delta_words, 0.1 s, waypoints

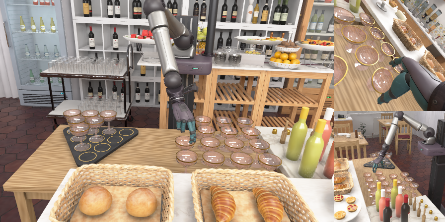R 99 501 936, 0 100 1, 44 1 -90, 96, tips 15 -12 123, 24 106 124, 7 106 126, -10 40 66, -22 39 60. Base. Camera 639, 1 39 92, 100 -4 0

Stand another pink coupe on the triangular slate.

R right 2 down 1 near 1 tipaway 0t500500501i500500500m500501500r500500500l500500500 B500500500
